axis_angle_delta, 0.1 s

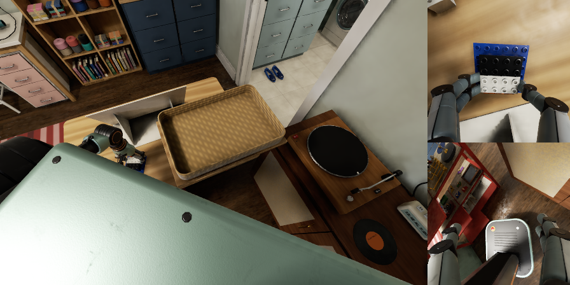R 168 -177 765, 48 34 -81, 0 -92 -39, 126, tips 0 -75 146, 12 74 147, -12 74 147. L 279 505 872, 0 0 -100, -37 93 0, 57, tips 0 39 145, 12 -36 146, -12 -35 146. Base. Camera 107 21 1669, 44 18 -88, 37 -93 0

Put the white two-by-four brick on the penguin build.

right position: 0.1 0.1 0.0; rotation: -0.84 0.54 0.00 0.2; index: 0.0 0.0 0.0; middle: 0.0 0.0 0.0
left position: -0.1 0.0 -1.0; rotation: -0.81 0.45 0.37 0.5; gripper: 4.3; thumb: 0.0 -2.5 -0.6; index: 0.0 2.0 -0.4; middle: 0.0 2.0 -0.4
base: 0.0 0.0 0.0
